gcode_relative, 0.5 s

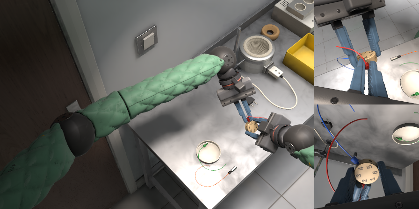R 708 -399 183, 55 45 -70, -82 45 -36, 39. L 733 -378 204, -55 -45 -70, -27 89 -36, 7. Camera 158 -187 1190, 52 9 -85, 8 -100 -6

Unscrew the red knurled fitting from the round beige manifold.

T1 G91 G1 X0.0 Y0.0 Z0.0 A0.0 B0.0 C0.0 S29.2
T2 G91 G1 X0.1 Y-0.2 Z0.2 A39.3 B11.8 C46.5 S0.0
